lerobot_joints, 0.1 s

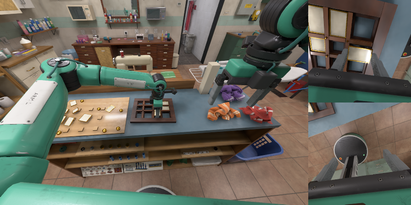R joints 120 54 -83 126 -56 104 -103, 385 -219 315, 0 0 -100, 0 -100 0, 110. L joints 98 18 -106 95 -83 75 -11, 566 12 46, 0 0 -100, -100 -6 0, 56. Torso joints 595. Base. Camera 138 4 531, 72 5 -69, 6 -100 0
{"right_j1.pos": 120.1, "right_j2.pos": 54.0, "right_j3.pos": -82.6, "right_j4.pos": 125.9, "right_j5.pos": -56.3, "right_j6.pos": 104.1, "right_j7.pos": -102.6, "right_grip.pos": 100, "left_j1.pos": 98.4, "left_j2.pos": 18.1, "left_j3.pos": -106.5, "left_j4.pos": 95.5, "left_j5.pos": -83.0, "left_j6.pos": 75.3, "left_j7.pos": -11.1, "left_grip.pos": 50, "t1.pos": 595.3, "forward.pos": 0.0, "left.pos": 0.0, "turn_left.pos": 0.0}

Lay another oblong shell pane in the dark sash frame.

{"right_j1.pos": 120.1, "right_j2.pos": 54.0, "right_j3.pos": -82.6, "right_j4.pos": 125.9, "right_j5.pos": -56.3, "right_j6.pos": 104.1, "right_j7.pos": -102.6, "right_grip.pos": 100, "left_j1.pos": 98.2, "left_j2.pos": 18.1, "left_j3.pos": -106.6, "left_j4.pos": 95.4, "left_j5.pos": -83.3, "left_j6.pos": 75.2, "left_j7.pos": -11.1, "left_grip.pos": 47, "t1.pos": 595.3, "forward.pos": 0.0, "left.pos": 0.1, "turn_left.pos": 0.0}
